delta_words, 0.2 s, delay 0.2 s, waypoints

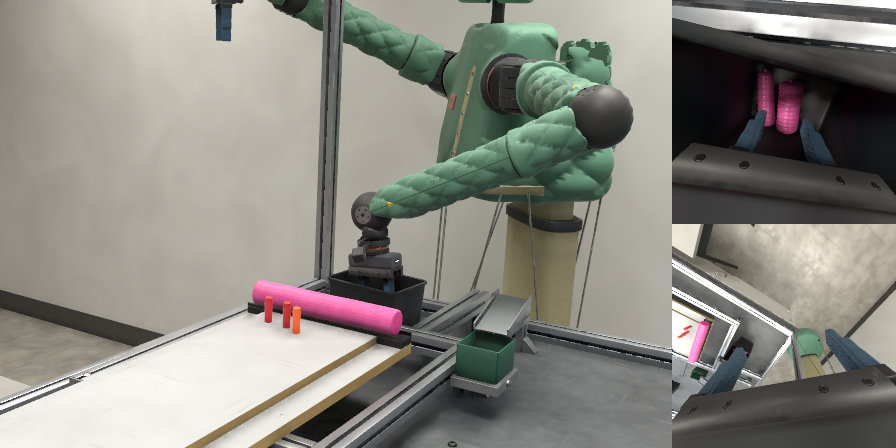R -266 -4 2036, 0 100 0, -24 0 97, 110. L 113 555 1731, 11 99 -8, -78 14 61, 48. Camera 640, 1 21 98, 100 -4 0

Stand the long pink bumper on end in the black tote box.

R away 1 tipaway 0 L left 1 up 95 away 1 cw 5 tipleft 1
